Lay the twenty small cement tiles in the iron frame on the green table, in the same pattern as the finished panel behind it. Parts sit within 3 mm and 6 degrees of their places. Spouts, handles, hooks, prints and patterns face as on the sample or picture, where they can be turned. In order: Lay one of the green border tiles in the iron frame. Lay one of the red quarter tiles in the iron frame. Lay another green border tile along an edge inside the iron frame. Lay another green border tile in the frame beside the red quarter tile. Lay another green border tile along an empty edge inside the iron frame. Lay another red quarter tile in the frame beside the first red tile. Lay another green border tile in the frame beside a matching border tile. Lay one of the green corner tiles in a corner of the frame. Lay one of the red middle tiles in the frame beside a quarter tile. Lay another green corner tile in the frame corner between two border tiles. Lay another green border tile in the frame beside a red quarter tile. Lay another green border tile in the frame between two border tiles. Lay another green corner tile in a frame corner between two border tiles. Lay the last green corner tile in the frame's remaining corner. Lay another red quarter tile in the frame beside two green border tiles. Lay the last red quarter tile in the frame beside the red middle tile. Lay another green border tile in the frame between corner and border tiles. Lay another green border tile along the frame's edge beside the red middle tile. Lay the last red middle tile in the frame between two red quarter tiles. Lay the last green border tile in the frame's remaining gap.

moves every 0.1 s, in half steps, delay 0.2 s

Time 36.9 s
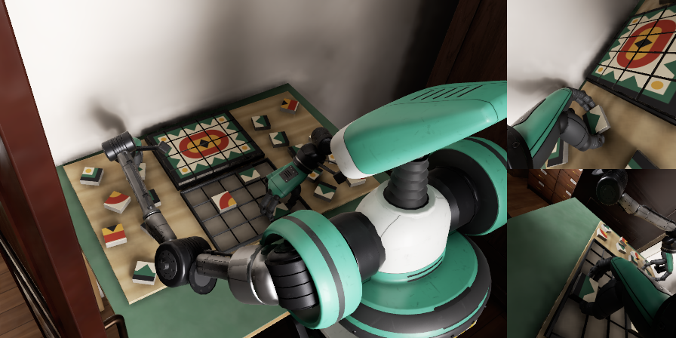C546 R534759457494600494415492447045t515516624i524575625m506575625r489543556l478542551e636735473 L434761489500600502512502401056t515489625i524417625m506418625r490460566l479461560e479725395

hold
hold
L498500501
L496502502
hold
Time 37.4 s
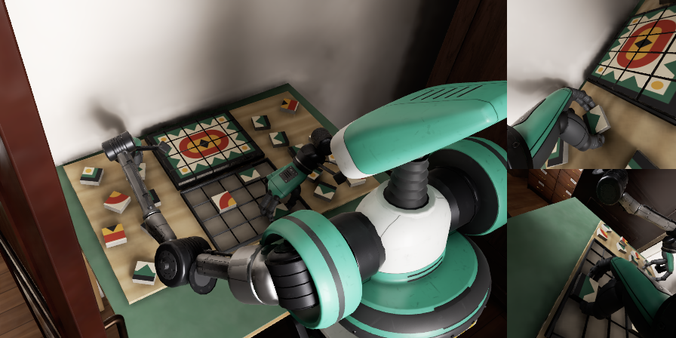C546 R534760457494600494415492447045t514516624i524575625m506575625r489543556l478542551e636735473 L434761489500600502512502401056t515489625i524417625m506418625r490460566l479461560e479725395

hold
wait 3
Rt500511499i500495500m500495499 Lt500495500i500505500m500505500
Rt501500500i500499500m500499500
Rt500499500i500501500m500501500 Li500505500m500505500
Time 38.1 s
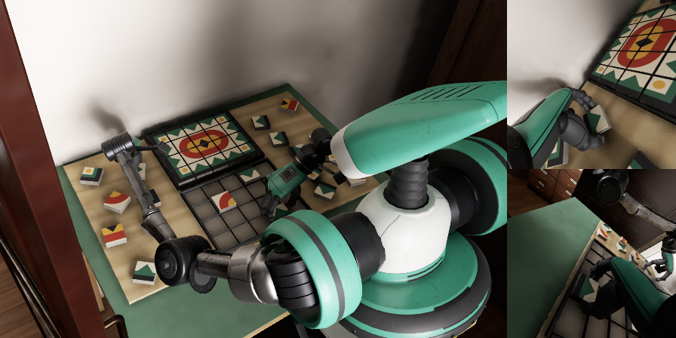C546 R534760457494600494415492447045t514516624i524575625m506575625r489543556l478542551e636735473 L433761489500600502512502401056t515489625i524417625m506418625r490460566l479461560e479725395

Rt500499500i500502500m500502500 Lt500501500i500505500m500505500
Rt500499500i500502500m500502500 Li500505500m500501500
R500500500t500498500i500503500m500503500 Lt500500499i499500500
Rt500496500i500505500m500505500r500498504l500499503 Lt501490499i499501500m500502499r500500499l500500499
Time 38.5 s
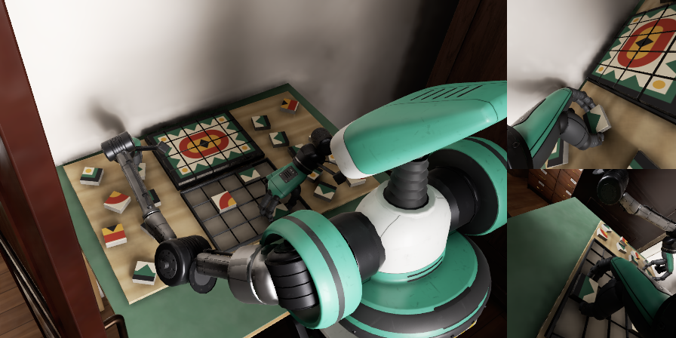C546 R534760457494600494415492447050t515513624i524577625m506577625r489543556l478542551e636735473 L433761489500600502512502401048t515487625i524423625m506423626r490460566l479461560e479725395

Rt500497500 Lt501481497i499504499m500507498r500500497l500500497
Rt500499500r500498507l501498506 Lt501479496i499510498m500510497l501500497
Rr500500504l501499503 Lt501481497i499511498r500500497
R502494499r500500504 L500492500t501481497i499512498m499512497r500500497l501499497
